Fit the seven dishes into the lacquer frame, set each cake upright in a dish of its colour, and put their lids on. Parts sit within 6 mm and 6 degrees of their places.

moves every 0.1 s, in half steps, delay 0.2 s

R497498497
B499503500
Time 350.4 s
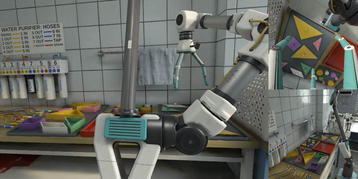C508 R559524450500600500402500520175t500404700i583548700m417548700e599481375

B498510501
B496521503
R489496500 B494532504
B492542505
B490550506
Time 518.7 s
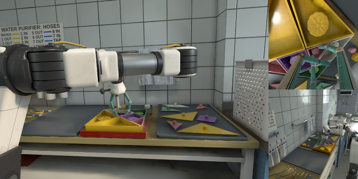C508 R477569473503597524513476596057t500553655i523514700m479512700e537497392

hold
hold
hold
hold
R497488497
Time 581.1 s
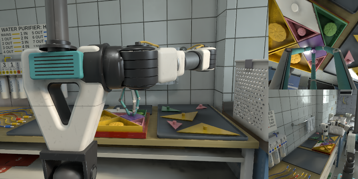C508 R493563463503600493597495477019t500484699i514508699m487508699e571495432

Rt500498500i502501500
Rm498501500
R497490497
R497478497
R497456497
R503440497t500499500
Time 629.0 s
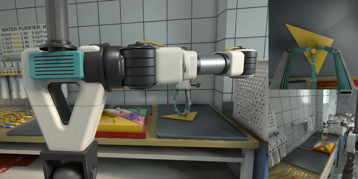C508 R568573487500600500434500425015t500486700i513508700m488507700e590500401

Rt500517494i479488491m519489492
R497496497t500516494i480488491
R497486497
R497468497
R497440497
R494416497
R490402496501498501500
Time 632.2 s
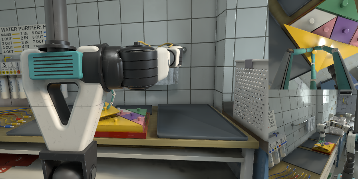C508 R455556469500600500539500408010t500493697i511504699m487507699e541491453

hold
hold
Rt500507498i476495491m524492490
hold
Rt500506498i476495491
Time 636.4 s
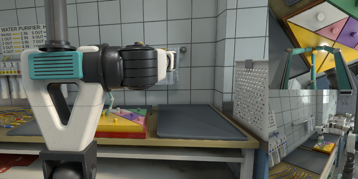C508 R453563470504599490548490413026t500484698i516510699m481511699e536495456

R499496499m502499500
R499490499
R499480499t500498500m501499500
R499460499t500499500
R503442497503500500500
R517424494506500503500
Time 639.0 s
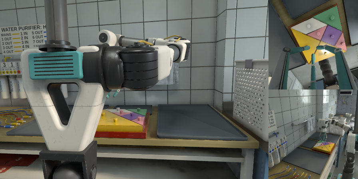C508 R465538468500600500549500413028t500479699i517510699m482510699e549483448

done
